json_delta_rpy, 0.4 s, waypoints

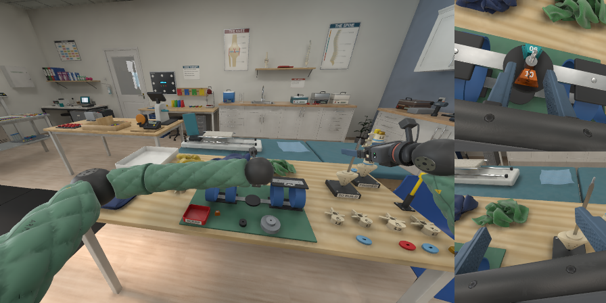R 524 -648 316, 93 -20 -29, -16 -97 17, 110. L 654 -292 169, 72 -32 -61, -40 -91 0, 37. Base. Camera 149 -31 539, 88 -24 -41, -26 -97 0

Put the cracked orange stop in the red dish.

{"right": {"position": {"x": -0.8, "y": 0.8, "z": -0.7}, "rotation": {"roll": 0.0, "pitch": 0.1, "yaw": 0.0}}, "left": {"position": {"x": -0.8, "y": 0.8, "z": -3.9}, "rotation": {"roll": 0.1, "pitch": 0.1, "yaw": 0.0}}, "base": {"forward": 0.1, "left": -0.1, "turn_left": 0.0}}
